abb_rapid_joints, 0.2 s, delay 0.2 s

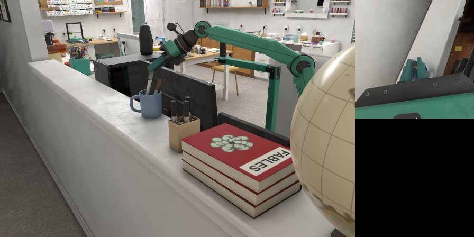R joints 43 11 64 52 21, 430 -401 170, 59 -55 -59, -79 -54 -29, 13. Camera 950 501 389, -53 -77 -37, -82 58 -4
MoveAbsJ [43.0,10.6,63.6,51.6,20.9], vmax, fine, tool0;
g_MoveTo 13.1;

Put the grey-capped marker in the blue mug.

MoveAbsJ [42.7,8.8,71.6,45.4,21.1], vmax, fine, tool0;
g_MoveTo 49.2;
